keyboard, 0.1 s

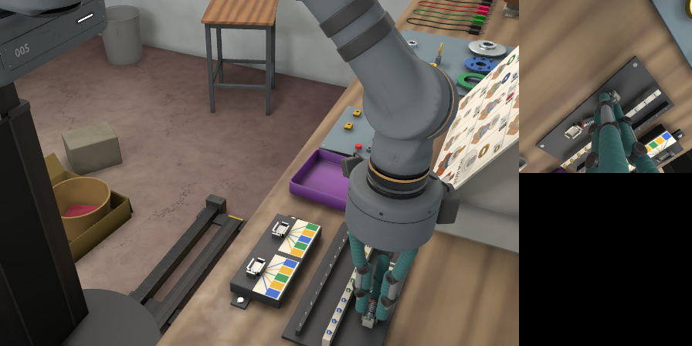R 145 564 477, 0 100 0, -43 0 -90, 15. Camera 1391, 0 60 80, 100 1 0

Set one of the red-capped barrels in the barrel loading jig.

> r6 x5
